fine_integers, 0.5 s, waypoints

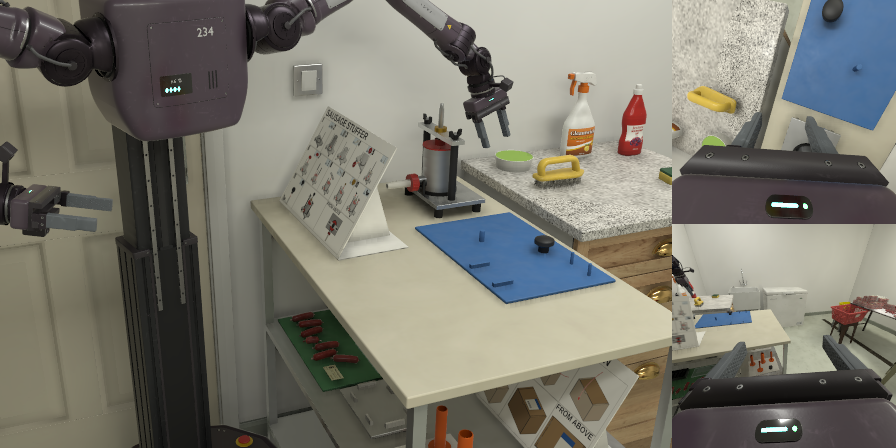R 340 -282 336, 54 83 -14, 84 -53 12, 110. L 170 835 227, 21 25 -95, -4 -96 -27, 62. Base. Camera 1532 -673 821, -74 54 -39, 59 81 0
34013,-28192,33568,-17273,-10685,-15919,11000,17033,83543,22722,-28622,1029,-2932,6224,0,0,0

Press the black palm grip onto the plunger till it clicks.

34029,-28183,33570,-17274,-10673,-15907,11000,31540,78408,15727,-26709,-6937,-6112,6224,1,-6,3
